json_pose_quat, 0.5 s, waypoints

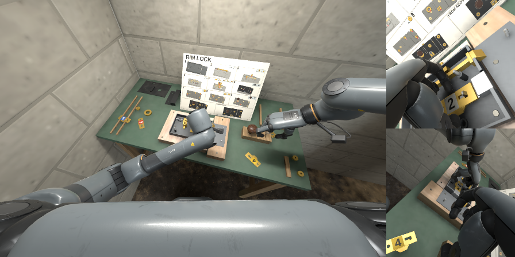R 372 -303 1007, 2 0 -100, 26 97 0, 26, tips 17 17 108, 27 75 109, 6 44 75, -13 40 66. L 467 -21 899, -8 16 -98, -99 11 10, 23, tips 17 -19 108, 26 -72 110, 6 -44 68, -13 -41 60. Base. Camera 120 -1 1453, 55 -1 -84, -1 -100 0
{"right": {"position": [0.372, -0.303, 1.007], "rotation": [0.010, 0.130, 0.991, 0.001], "gripper": 0.026, "thumb": [0.017, 0.017, 0.108], "index": [0.027, 0.075, 0.109], "middle": [0.006, 0.044, 0.075], "ring": [-0.013, 0.040, 0.066]}, "left": {"position": [0.467, -0.021, 0.899], "rotation": [0.021, -0.662, 0.744, 0.087], "gripper": 0.023, "thumb": [0.017, -0.019, 0.108], "index": [0.026, -0.072, 0.110], "middle": [0.006, -0.044, 0.068], "ring": [-0.013, -0.041, 0.060]}, "base": [0.000, 0.000, 0.000]}

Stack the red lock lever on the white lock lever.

{"right": {"rotation": [0.010, 0.135, 0.991, -0.002], "middle": [0.006, 0.044, 0.074]}, "left": {"position": [0.480, 0.022, 0.943], "rotation": [0.020, -0.600, 0.796, 0.074], "gripper": 0.021, "thumb": [0.017, -0.021, 0.108], "index": [0.026, -0.072, 0.109], "middle": [0.006, -0.044, 0.073], "ring": [-0.013, -0.040, 0.066]}, "base": [0.000, 0.000, -0.001]}
